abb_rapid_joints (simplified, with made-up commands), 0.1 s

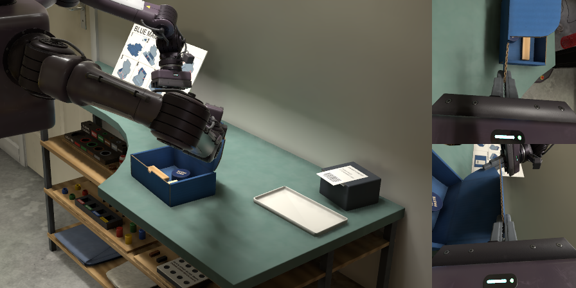R joints 74 62 -110 107 17 10 -5, 556 -78 208, 56 81 -18, 30 0 95, 2. L joints 100 25 -126 62 -56 50 46, 577 147 148, -21 -43 -88, -98 3 22, 2. Torso joints 782. Base. Camera -409 -1536 901, 51 76 -40, 83 -55 3
T_ROB_R: MoveAbsJ [73.7,61.5,-109.9,107.0,17.5,9.5,-4.9], v10, fine, tool0;
T_ROB_R: g_MoveTo 2.1;
T_ROB_L: MoveAbsJ [100.3,25.1,-125.6,61.8,-56.1,50.3,45.6], v10, fine, tool0;
T_ROB_L: g_MoveTo 2.1;
Set_torso [781.9];
Set_base [0.0,0.0,0.0];

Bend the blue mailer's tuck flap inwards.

T_ROB_R: MoveAbsJ [77.1,62.1,-109.8,108.0,11.3,9.3,2.1], v150, fine, tool0;
T_ROB_R: g_MoveTo 24.0;
T_ROB_L: MoveAbsJ [100.5,25.1,-125.6,61.9,-56.2,50.3,45.7], v20, fine, tool0;
T_ROB_L: g_MoveTo 0.4;
Set_torso [780.0];
Set_base [0.0,0.1,0.0];
